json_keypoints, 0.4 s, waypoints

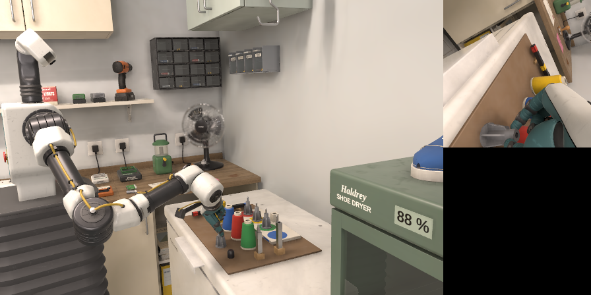R 467 -372 51, 41 -7 -91, 16 99 0, 3, tips 15 33 124, 16 59 125, 6 43 72, -10 40 64, -21 39 58. Base. Camera -88 -1364 545, 49 85 -19, 86 -51 -4
{"arm": {"points": [417.4, -363.7, 159.6, 464.9, -382.9, 50.5, 468.5, -360.2, 50.5], "thumb": [14.9, 33.3, 123.7], "index": [15.7, 59.2, 124.7], "middle": [6.3, 43.5, 72.3], "ring": [-9.7, 40.2, 63.9], "little": [-20.9, 39.1, 57.6]}, "base": [0.0, 0.0, 0.000]}

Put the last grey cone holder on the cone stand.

{"arm": {"points": [419.1, -364.3, 218.8, 466.9, -382.5, 109.8, 470.3, -362.7, 109.8], "thumb": [15.6, 40.5, 121.6], "index": [16.4, 52.6, 122.6], "middle": [6.4, 43.6, 67.8], "ring": [-9.6, 40.1, 59.1], "little": [-19.8, 39.1, 54.0]}, "base": [0.0, 0.6, 0.000]}
